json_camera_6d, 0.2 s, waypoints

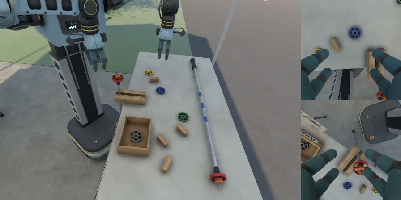R -226 -154 672, -6 72 69, -53 -60 59, 42, tips 19 -29 131, 19 29 131, -19 29 131, -19 -29 131. L 71 -248 831, -6 72 69, -16 67 -72, 67, tips 19 41 131, 19 -42 131, -19 -41 131, -19 41 131. Base. Camera 1399, 6 -72 -69
{"right": {"position": [-0.226, -0.154, 0.672], "rotation": [-0.844, 0.332, -0.421, -0.533, -0.604, 0.593], "gripper": 0.042, "thumb": [0.019, -0.029, 0.131], "index": [0.019, 0.029, 0.131], "middle": [-0.019, 0.029, 0.131], "ring": [-0.019, -0.029, 0.131]}, "left": {"position": [0.071, -0.248, 0.831], "rotation": [0.985, 0.155, -0.080, -0.165, 0.674, -0.721], "gripper": 0.067, "thumb": [0.019, 0.041, 0.131], "index": [0.019, -0.042, 0.131], "middle": [-0.019, -0.041, 0.131], "ring": [-0.019, 0.041, 0.131]}, "base": [0.000, 0.000, 0.000]}

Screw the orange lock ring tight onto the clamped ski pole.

{"done": true}
